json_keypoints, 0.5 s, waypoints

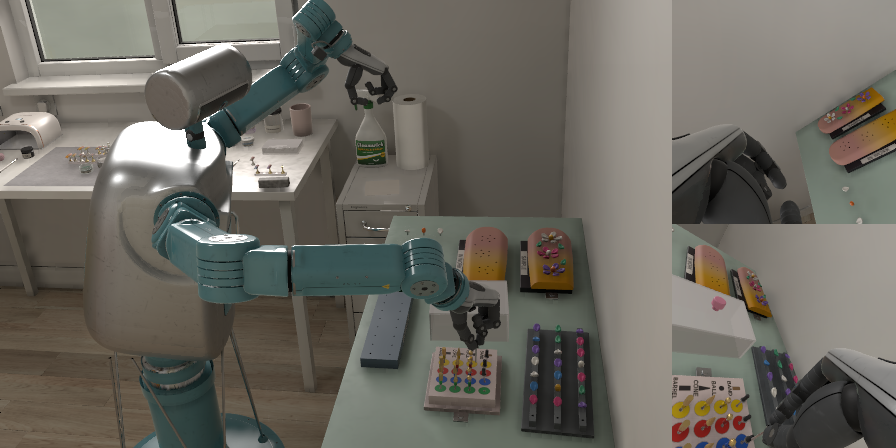R 593 -491 116, 5 4 -100, 88 47 6, 0, tips 15 38 124, 16 54 126, 7 43 68. L 515 83 336, 0 0 -100, -100 0 0, 7, tips 18 -31 106, 18 -63 108, 7 -43 74. Base. Camera 338 -1524 879, 4 89 -45, 99 -9 -9
{"right": {"points": [586.9, -495.2, 235.5, 584.0, -495.6, 115.2, 601.6, -486.3, 116.4], "thumb": [15.3, 37.6, 124.2], "index": [16.2, 54.1, 125.8], "middle": [6.7, 43.4, 68.5]}, "left": {"points": [514.6, 83.6, 456.0, 501.2, 83.4, 336.0, 528.6, 83.3, 336.0], "thumb": [17.5, -30.6, 106.3], "index": [17.9, -62.9, 107.9], "middle": [6.6, -43.2, 73.6]}, "base": [0.0, 0.0, 0.000]}

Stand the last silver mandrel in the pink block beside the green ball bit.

{"right": {"points": [594.0, -518.6, 198.7, 591.2, -520.1, 78.3, 609.0, -510.9, 79.5], "thumb": [15.4, 41.6, 123.8], "index": [16.5, 50.2, 124.5], "middle": [6.6, 43.4, 69.1]}, "left": {"points": [514.2, 83.9, 455.9, 500.5, 83.4, 335.9, 528.9, 83.2, 336.0], "thumb": [17.4, -30.4, 106.5], "index": [18.5, -63.0, 107.9], "middle": [6.6, -43.2, 73.4]}, "base": [0.1, -0.3, 0.000]}
